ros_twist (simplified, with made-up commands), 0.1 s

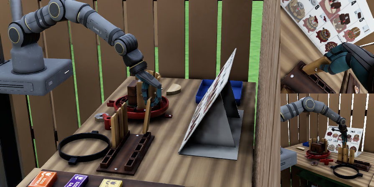R 638 -197 146, -14 -11 -98, 99 -1 -14, 7, tips 13 30 104, 20 50 105, 6 49 105. Base. Camera 979 -1475 670, -26 90 -35, 96 27 -4

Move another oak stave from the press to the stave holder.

twist: {linear: {x: 0.000, y: 0.000, z: -0.010}, angular: {x: 0.00, y: 0.00, z: 0.09}}
gripper: {position: 0.000}
thumb: {thumb_x: 0.000, thumb_y: -0.019, thumb_z: 0.000}
index: {index_x: 0.000, index_y: 0.010, index_z: 0.000}
middle: {middle_x: 0.002, middle_y: 0.012, middle_z: 0.004}
cmd_vel: {linear: {x: 0.000, y: 0.000}, angular: {z: 0.00}}
